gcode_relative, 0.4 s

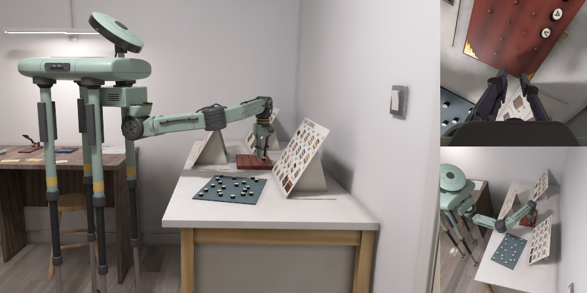R 735 308 81, 1 0 -100, 75 66 1, 25. Base. Camera 1022 -1515 462, -26 95 -19, 96 27 1

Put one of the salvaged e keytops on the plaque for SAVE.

G91 G1 X9.1 Y-110.0 Z-1.3 A0.3 B0.0 C-3.9 S24.9
